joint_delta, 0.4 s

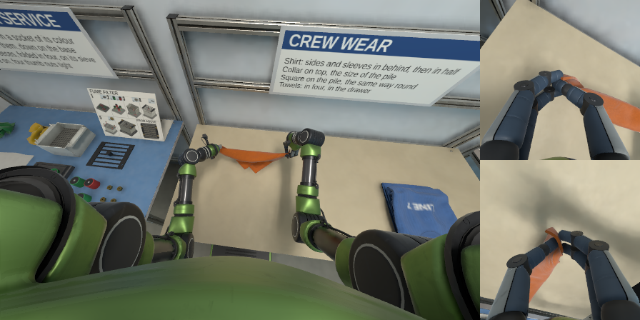R joints 3 11 99 21 -75 148, 591 -210 952, 2 0 -100, -87 -49 -1, 0, tips 0 -10 145, 12 6 146, -12 6 147. L joints 7 -6 106 53 -59 76, 592 192 950, 67 -1 -74, 24 -94 23, 0, tips 0 -4 142, 12 -4 147, -12 4 142. Torso joints 709. Base. Head 6 60. Camera 100 7 1698, 49 5 -87, 10 -100 0

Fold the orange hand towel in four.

R498548370507572473500t500533479i500475485m500472483 L494553381532544440500t500474480i500528483m500516490 B500500500 E499500
